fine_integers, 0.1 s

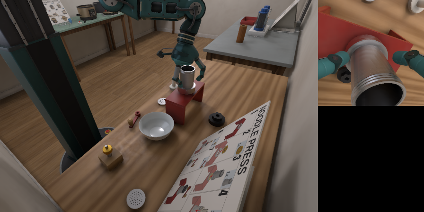R 574 176 173, 6 23 -97, 27 93 24, 72, tips 0 -44 152, 38 22 153, -39 22 152. Base. Camera 766 -405 526, -38 67 -64, 88 46 -5
57436,17602,17325,4316,30568,3769,7215,0,-4407,15223,3831,2212,15252,-3881,2241,15245,0,0,0

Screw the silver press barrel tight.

57396,17639,17328,-3491,31281,3856,7243,0,-4388,15224,3887,2277,15256,-3868,2218,15246,0,0,0
